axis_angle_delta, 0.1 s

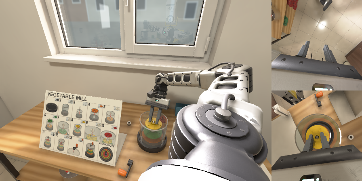R 228 -547 934, -1 44 -90, 100 1 -1, 25. L 351 251 1138, 0 0 -100, -50 87 0, 49. Base. Head -62 29. Camera 83 -80 1375, 41 -77 -49, -88 -47 0

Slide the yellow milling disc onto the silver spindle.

right position: 0.0 0.0 -0.4; rotation: -0.87 -0.20 -0.46 0.1; gripper: 0.1
left position: 0.0 0.0 0.0
